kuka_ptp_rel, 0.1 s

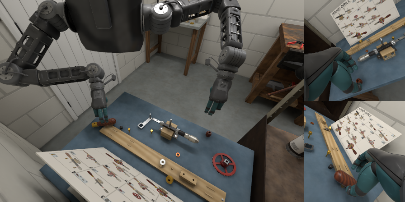R joints 52 34 -97 134 -4 -91 84, 359 -9 66, 25 3 -97, 93 25 25, 48, tips 15 16 124, 24 78 125, 6 79 125, -10 40 66. L joints 62 119 -82 126 103 -32 -21, 349 480 151, 1 0 -100, -94 35 0, 37, tips 15 -21 124, 24 -73 126, 6 -73 125, -10 -40 66. Torso joints 419. Base. Camera 751 230 614, -68 -1 -73, -3 100 1

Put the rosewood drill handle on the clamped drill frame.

R: PTP_REL {A1 -0.42, A2 0.34, A3 -0.03, A4 -0.84, A5 -0.21, A6 1.34, A7 0.40}
R: GRIP(47.6)
